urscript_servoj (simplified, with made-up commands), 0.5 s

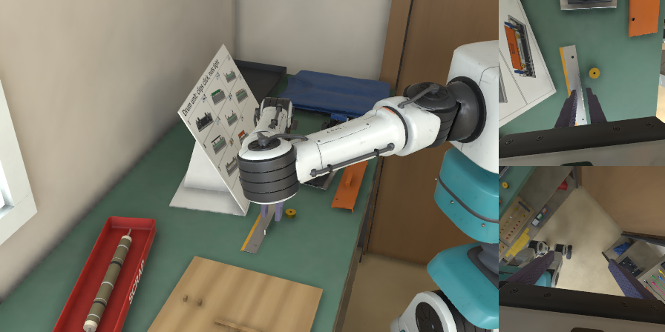R joints -2 113 35 122 -52 103 -136, 290 -331 321, 0 0 -100, 0 -100 0, 128. L joints 98 106 -113 130 78 -80 -10, 258 439 34, 0 1 -100, -58 -82 0, 22. Torso joints 363. Base. Camera -620 752 782, 80 -24 -55, -28 -96 1
right: servoj([-0.0298, 1.9805, 0.6141, 2.1224, -0.9043, 1.7929, -2.3740])
right: rq_move(0)
left: servoj([1.7164, 1.8506, -1.9801, 2.2614, 1.3611, -1.3953, -0.1769])
left: rq_move(211)
set_torso([0.363])
set_base([0.000, 0.000, 0.0000])

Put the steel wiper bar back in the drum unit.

left: servoj([1.6878, 1.8334, -2.0163, 2.2443, 1.3297, -1.3367, -0.1680])
set_base([0.000, 0.000, -0.0001])
